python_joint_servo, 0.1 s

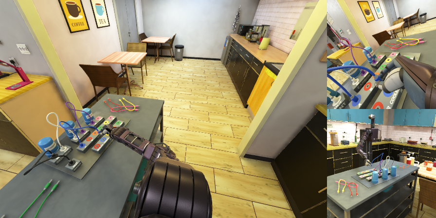R joints 8 39 10 66 29 -20 85, 542 -531 108, 86 24 -46, 23 -97 -8, 2, tips 12 29 104, 14 50 105, 5 38 53, -8 35 47, -18 35 43. Torso joints 809. Base. Head -78 37. Camera 68 -89 684, 16 -78 -60, -98 -20 0
arm.servo_j([0.140, 0.689, 0.183, 1.159, 0.508, -0.351, 1.476])
arm.gripper.move(0.002)
arm.move_thumb(0.012, 0.029, 0.104)
arm.move_index(0.014, 0.050, 0.105)
arm.move_middle(0.005, 0.038, 0.053)
arm.move_ring(-0.008, 0.035, 0.047)
arm.move_little(-0.018, 0.035, 0.043)
torso.move(0.809)
base.move(0.000, 0.000, 0.000)
head.move(-1.365, 0.647)

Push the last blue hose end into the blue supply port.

arm.servo_j([0.171, 0.573, 0.284, 1.070, 0.383, -0.178, 1.469])
arm.gripper.move(0.000)
arm.move_thumb(0.016, 0.055, 0.092)
arm.move_index(0.018, 0.025, 0.092)
arm.move_ring(-0.008, 0.035, 0.048)
arm.move_little(-0.017, 0.034, 0.043)
